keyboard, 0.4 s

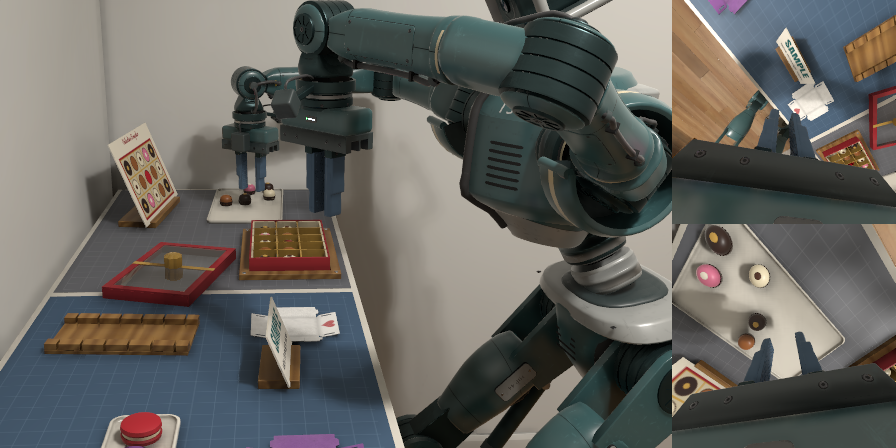R -167 409 1588, 1 100 0, 87 -1 -48, 32. L -9 262 929, 1 100 -1, -72 1 70, 16. Base. Camera 467, 1 30 96, 100 -2 0

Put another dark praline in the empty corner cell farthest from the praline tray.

R> a16 f8 w35 e6
